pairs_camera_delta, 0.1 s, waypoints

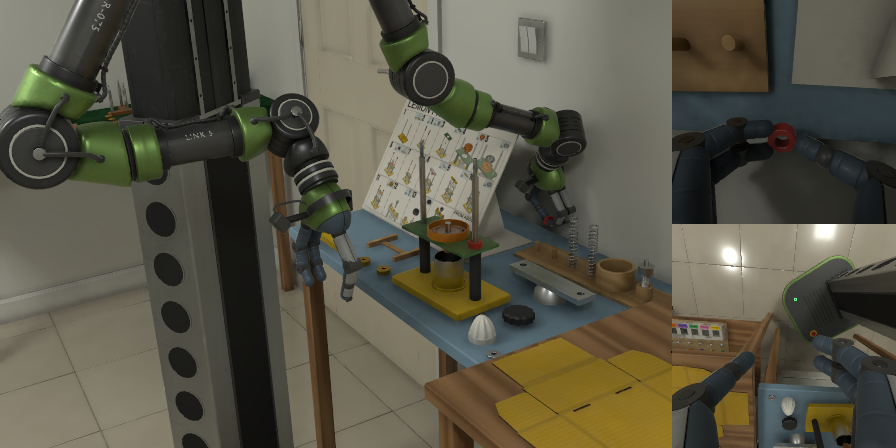R -9 85 1203, 6 93 37, -60 -26 76, 60, tips 0 -39 145, 12 37 146, -12 38 147. L 473 -3 1805, 17 90 41, -44 -30 85, 18, tips 0 18 128, 12 -18 130, -12 -16 129. Base. Camera 732, -7 -93 -37

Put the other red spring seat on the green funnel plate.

R: position x=+0 y=-1 z=+0 rotation rx=+0.2 ry=+0.0 rz=-0.3 grip=-1 thumb thumb_x=+0 thumb_y=-1 thumb_z=+0 index index_x=+0 index_y=+0 index_z=+0 middle middle_x=+0 middle_y=-1 middle_z=+0 | L: position x=+0 y=-10 z=-3 rotation rx=+0.4 ry=+0.7 rz=+0.2 grip=-15 thumb thumb_x=+0 thumb_y=-2 thumb_z=-2 index index_x=+0 index_y=+4 index_z=-2 middle middle_x=+0 middle_y=+2 middle_z=-1 | base forward=+0 left=+0 turn_left=+0.0
